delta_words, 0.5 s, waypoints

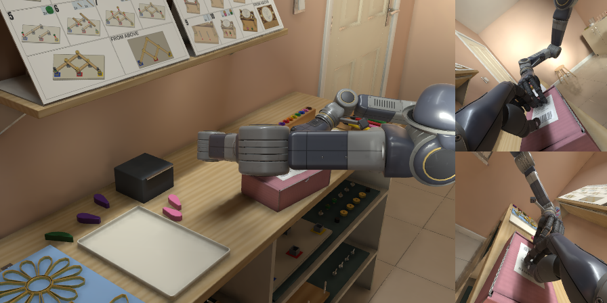R 209 652 1259, -37 88 -31, -66 -48 -57, 0, tips 14 47 121, 22 55 126, 3 52 125, -13 51 122, -28 53 110. L 137 622 1211, 42 82 39, -60 57 -55, 21, tips 15 -29 125, 21 -65 125, 4 -65 125, -12 -65 121, -28 -67 110. Base. Camera 727, 1 44 90, 100 -2 0

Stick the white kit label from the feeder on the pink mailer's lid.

R down 6 away 2 tipright 1t506533480i497478489m501487494r500500500l500500500 L right 23 down 19 away 6 tipnear 5 ccw 2 tipleft 5 close 18t500490500i500510500m500508500r500510500l500512500 B500500500
